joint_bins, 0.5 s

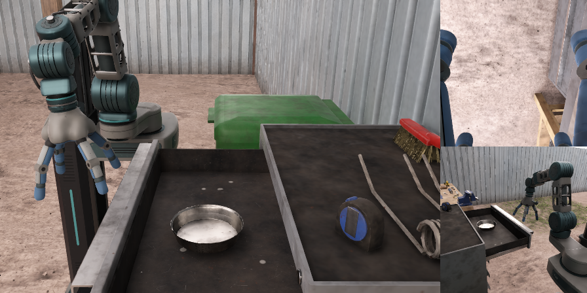R joints 104 -5 10 107 -13 63 -43, 10 -513 931, 10 -1 -99, 72 -69 8, 160, tips 0 -94 157, 94 0 157, 0 93 158, -94 0 157. Torso joints 526. Camera 316 -1369 1339, 1 93 -36, 100 -1 1

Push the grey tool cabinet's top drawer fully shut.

128 128 133 133 131 119 125 255 128 128 128 128 128 128 128 128 128 128 128 128 128
